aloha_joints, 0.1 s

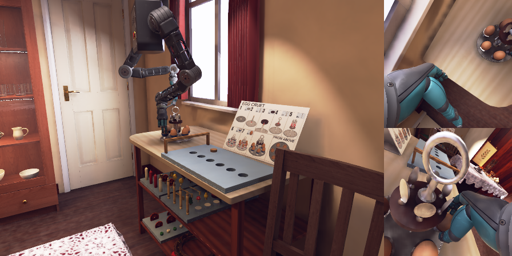R joints 30 6 -120 88 -134 100 35, 63 -66 70, 0 0 -100, -23 -97 0, 54, tips 15 13 124, 24 82 125, 6 81 125, -10 40 65. L joints -39 19 -7 138 9 -104 12, 143 242 243, -70 11 -71, -71 5 70, 96, tips 15 12 123, 21 -106 124, 4 -106 125, -13 -107 122. Torso joints 674. Base. Camera -224 -1690 436, 27 94 -21, 96 -28 -1
[-0.680, 0.325, -0.125, 2.407, 0.160, -1.818, 0.212, 1.00, 0.015, 0.012, 0.123, 0.021, -0.106, 0.124, 0.004, -0.106, 0.125, -0.013, -0.107, 0.122, 0.521, 0.107, -2.099, 1.538, -2.343, 1.739, 0.603, 0.56, 0.015, 0.013, 0.124, 0.024, 0.082, 0.125, 0.006, 0.081, 0.125, -0.010, 0.040, 0.065, 0.674, 0.000, 0.000, 0.000]

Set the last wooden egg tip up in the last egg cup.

[-0.680, 0.325, -0.124, 2.407, 0.160, -1.817, 0.212, 1.00, 0.015, 0.012, 0.123, 0.021, -0.106, 0.124, 0.004, -0.106, 0.125, -0.013, -0.107, 0.122, 0.537, 0.121, -2.091, 1.607, -2.332, 1.778, 0.631, 0.56, 0.015, 0.013, 0.124, 0.024, 0.082, 0.125, 0.006, 0.082, 0.125, -0.010, 0.040, 0.066, 0.674, 0.000, 0.000, 0.000]
